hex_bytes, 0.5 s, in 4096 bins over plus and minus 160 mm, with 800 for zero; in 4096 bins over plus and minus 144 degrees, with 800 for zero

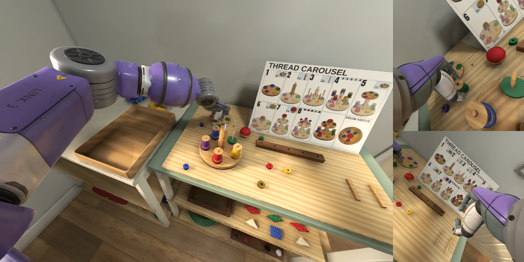R 466 203 198, 0 100 0, 17 0 99, 12, tips 17 28 106, 18 66 108, 6 43 74, -10 40 66. L 100 392 469, 0 100 0, -57 0 -82, 26, tips 15 -18 124, 16 -75 126, 6 -43 74, -10 -40 66. Base. Head 20 43. Camera 435, 0 68 73, 100 0 0

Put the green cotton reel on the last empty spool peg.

800800800800800800DED80080080080080080080080080080080080080C7F9801800800800D037FF7C18007FE853801800800800800800800800800800800800
